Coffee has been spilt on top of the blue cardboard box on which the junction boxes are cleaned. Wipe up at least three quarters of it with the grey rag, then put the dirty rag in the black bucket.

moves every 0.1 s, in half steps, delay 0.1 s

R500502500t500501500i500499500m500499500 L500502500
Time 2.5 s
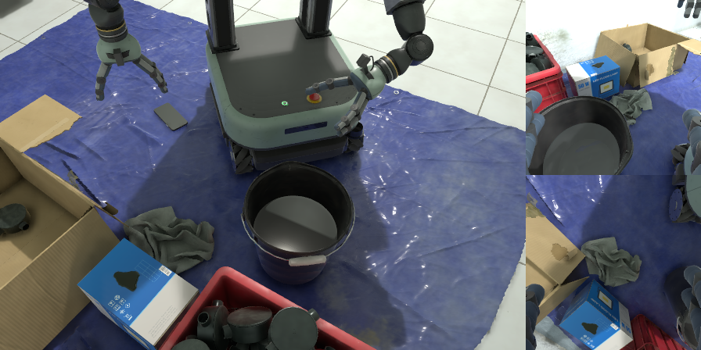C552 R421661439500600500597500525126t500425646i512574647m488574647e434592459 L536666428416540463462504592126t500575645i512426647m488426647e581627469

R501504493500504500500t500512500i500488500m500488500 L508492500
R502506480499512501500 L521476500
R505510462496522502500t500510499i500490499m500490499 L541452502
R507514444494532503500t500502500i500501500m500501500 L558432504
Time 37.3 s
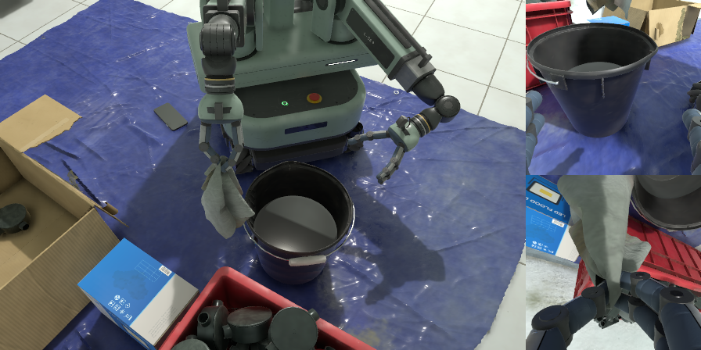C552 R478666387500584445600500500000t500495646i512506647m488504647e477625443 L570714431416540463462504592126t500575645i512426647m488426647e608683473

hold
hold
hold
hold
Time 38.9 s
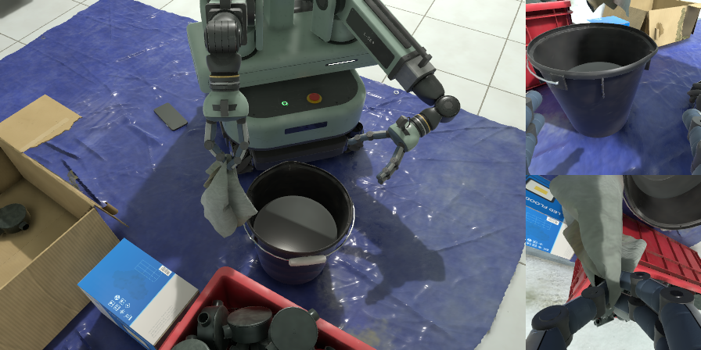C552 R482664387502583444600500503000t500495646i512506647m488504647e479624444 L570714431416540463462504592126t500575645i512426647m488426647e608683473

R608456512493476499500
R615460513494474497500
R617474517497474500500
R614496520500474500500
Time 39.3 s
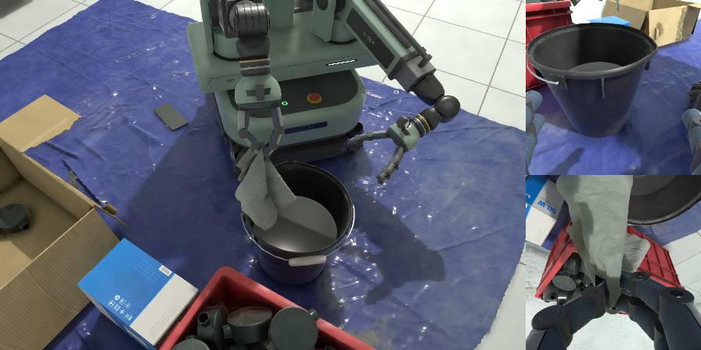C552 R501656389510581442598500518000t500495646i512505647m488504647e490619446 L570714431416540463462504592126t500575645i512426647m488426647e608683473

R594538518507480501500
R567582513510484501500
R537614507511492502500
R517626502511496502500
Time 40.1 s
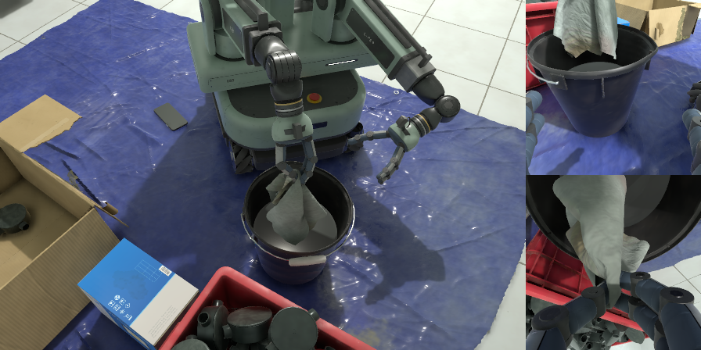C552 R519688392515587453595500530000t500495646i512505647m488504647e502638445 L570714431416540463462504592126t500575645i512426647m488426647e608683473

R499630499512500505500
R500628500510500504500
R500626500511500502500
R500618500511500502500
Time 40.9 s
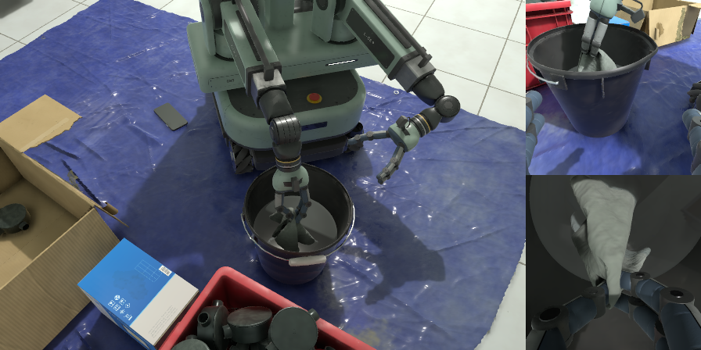C552 R519727392512592464595500530000t500495646i512505647m488504647e504667438 L570714431416540463462504592126t500575645i512426647m488426647e608683473

hold
hold
hold
Rt500526484i500482490m500479488
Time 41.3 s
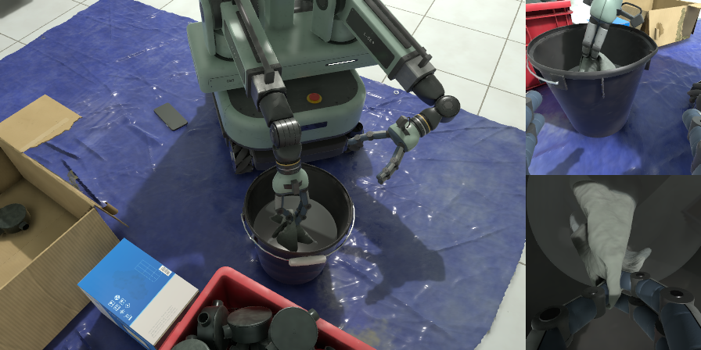C552 R519729392511593464595500530000t500495646i512505647m488504647e504669438 L570714431416540463462504592126t500575645i512426647m488426647e608683473

Rt500515490i500490494m500489493
Rt500496497i500505498m500505497
Rt500484499i500515500m500516499
Rt500482500i500516501m500518500
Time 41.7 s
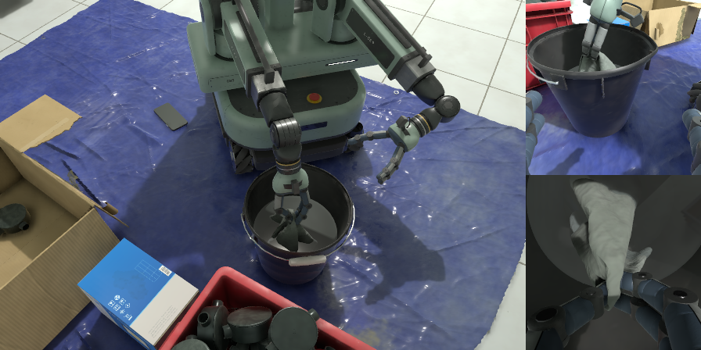C552 R519729392511593464595500530000t500493644i512508645m488506645e504669438 L570714431416540463462504592126t500575645i512426647m488426647e608683473

Rt500486501
Rt500495501i500505501m500506501
Rm500501501
R500496500t500492500i500508500m500508500
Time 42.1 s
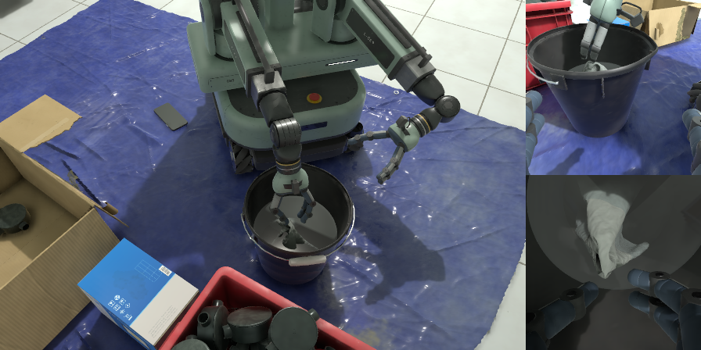C552 R519729392511593464595500530027t500477645i512522647m488522646e504669438 L570714431416540463462504592126t500575645i512426647m488426647e608683473

R500478500t500480500i500520500m500519500
R500456500t500478500i500522500m500522500
R500426500
R500402500
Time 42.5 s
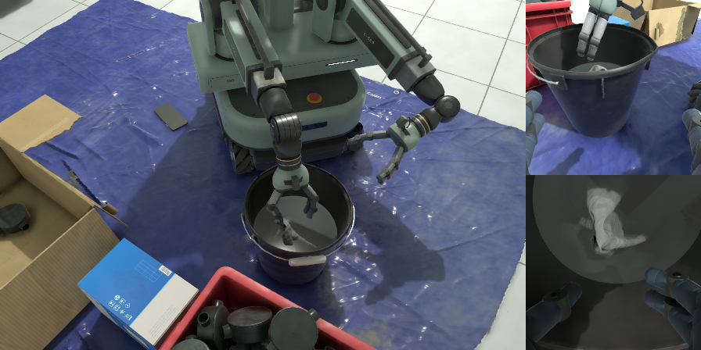C552 R519723392511593464595500530065t500458646i512540647m488540647e504666438 L570714431416540463462504592126t500575645i512426647m488426647e608683473

R500386500
R500380500
R500382500
R500390500
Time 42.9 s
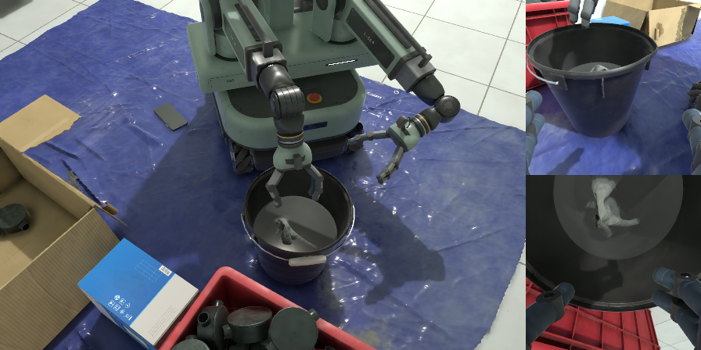C552 R519702392511593464595500530074t500454645i512545647m488545647e504651438 L570714431416540463462504592126t500575645i512426647m488426647e608683473

R500412500
R501436499
R501466499
R500486500
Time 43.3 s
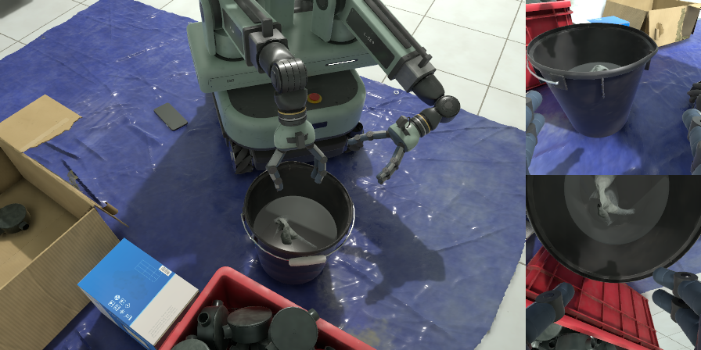C552 R519687392511593464595500530074t500454645i512545647m488545647e504637438 L570714431416540463462504592126t500575645i512426647m488426647e608683473

hold
hold
hold
hold
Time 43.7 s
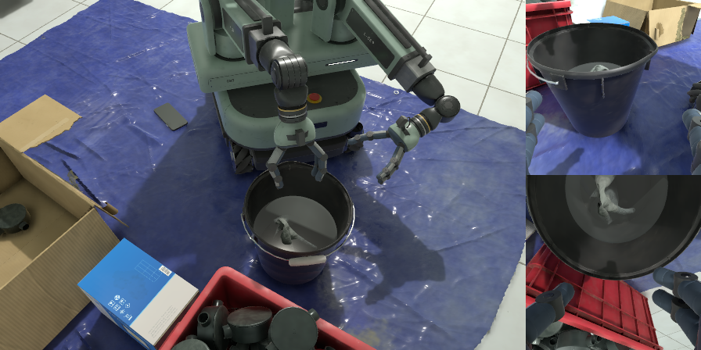C552 R519686392511593464595500530074t500454645i512545647m488545647e504636437 L570714431416540463462504592126t500575645i512426647m488426647e608683473

hold
hold
hold
hold
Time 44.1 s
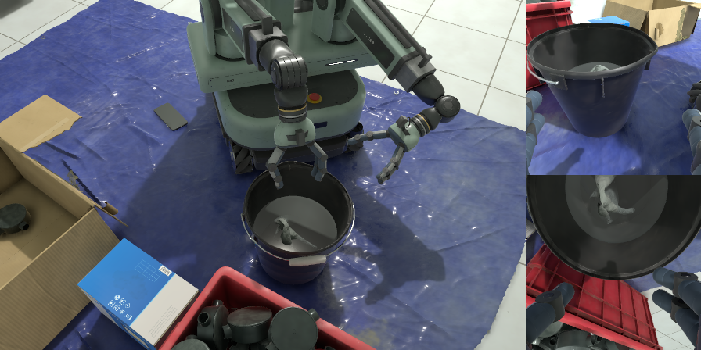C552 R519686392511593464595500530074t500454645i512545647m488545647e504636437 L570714431416540463462504592126t500575645i512426647m488426647e608683473

hold
hold
hold
hold
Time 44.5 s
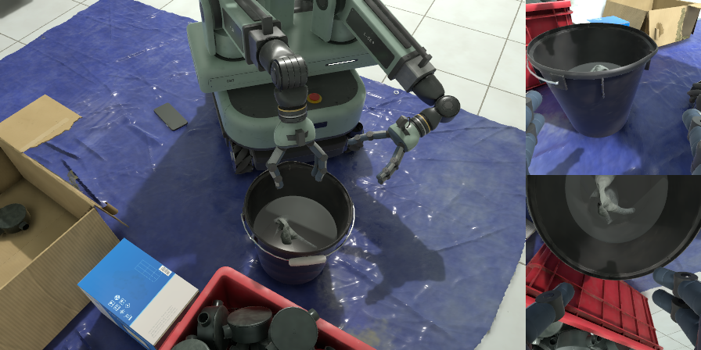C552 R519686392511593464595500530074t500454645i512545647m488545647e504636437 L570714431416540463462504592126t500575645i512426647m488426647e608683473

hold
hold
hold
hold
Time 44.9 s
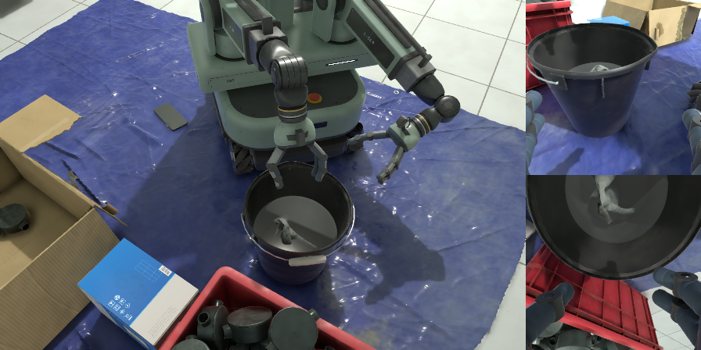C552 R519686392511593464595500530074t500454645i512545647m488545647e504636437 L570714431416540463462504592126t500575645i512426647m488426647e608683473

done
